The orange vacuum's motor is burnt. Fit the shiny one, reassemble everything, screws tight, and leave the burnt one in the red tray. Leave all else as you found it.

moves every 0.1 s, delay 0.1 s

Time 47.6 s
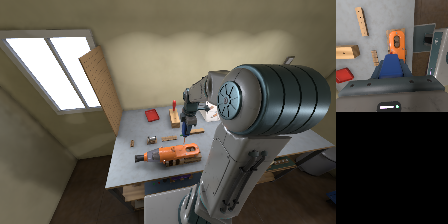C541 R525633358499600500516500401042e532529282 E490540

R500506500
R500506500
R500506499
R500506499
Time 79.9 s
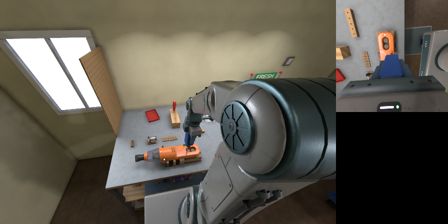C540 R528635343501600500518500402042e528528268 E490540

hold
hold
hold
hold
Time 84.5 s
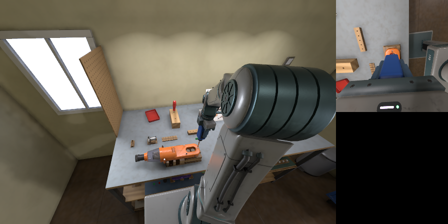C540 R548635354501600500516500401042e532529281 E490540

R500507500
hold
hold
R500507500
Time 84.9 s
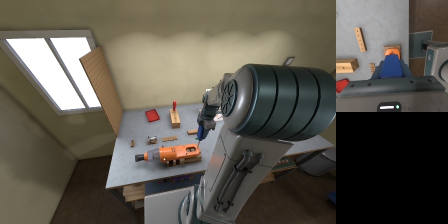C540 R548635354501600500516500401042e532529281 E490540

hold
hold
hold
R500507500
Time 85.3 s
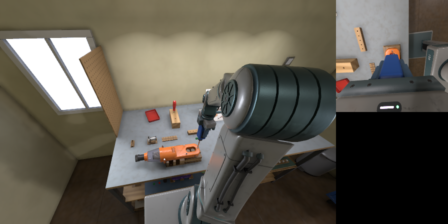C540 R548635354501600500516500401042e532529281 E490540

hold
hold
hold
hold
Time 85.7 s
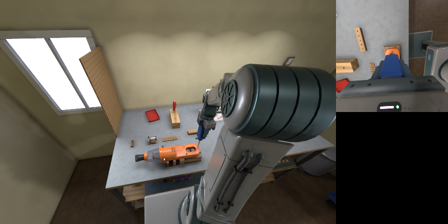C540 R548635354501600500516500401042e532529281 E490540

hold
hold
R500507500
hold
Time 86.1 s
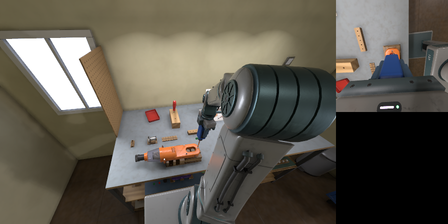C540 R548635354501600500516500401042e532529281 E490540

hold
hold
hold
hold
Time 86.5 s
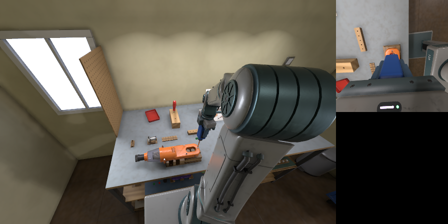C540 R548635354501600500516500401042e532529281 E490540

R500506500
R500502499
R500497500
R499493500
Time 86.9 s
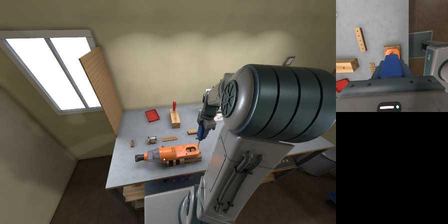C541 R548635353501600500516500401042e532529279 E490540

R499488500
R500483500
R499479502
R494476512
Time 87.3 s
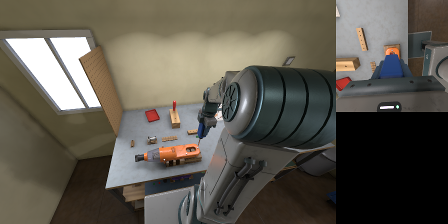C541 R547627354501600500516500401042e531529277 E490540

R487477525500501500500
R481488539
R478500548
R475506553500501500500
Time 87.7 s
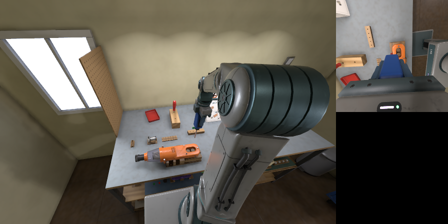C541 R539623371501600500515499401042e532530287 E490540

R474506554
R473506555501501499500
R474506555
R474506555501501500500
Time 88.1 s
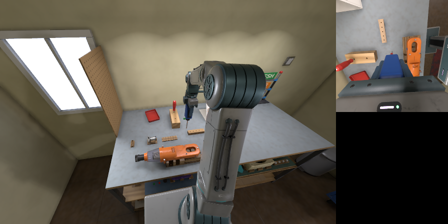C541 R529626392502600499513499401042e532538309 E490540

R474506555
R473506555501501500500
R473507554501501500500
R477510547501501500500
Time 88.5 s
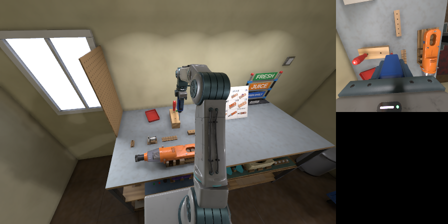C541 R517629415502600500512499401042e528552329 E490540

R483513538
R490515523
R496515510
R499508502
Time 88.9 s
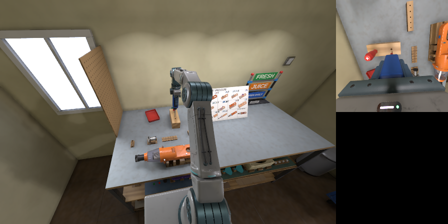C541 R512635426502600500511500401042e525563340 E490540

hold
hold
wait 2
R501500500
R502502500
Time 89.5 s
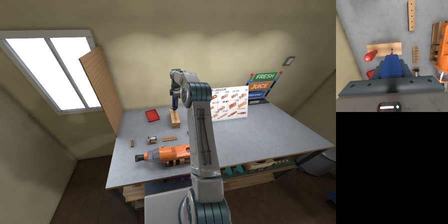C541 R512636426502600500511500401042e525563340 E490540

R503503499
R504503499
R503503500
R502505500
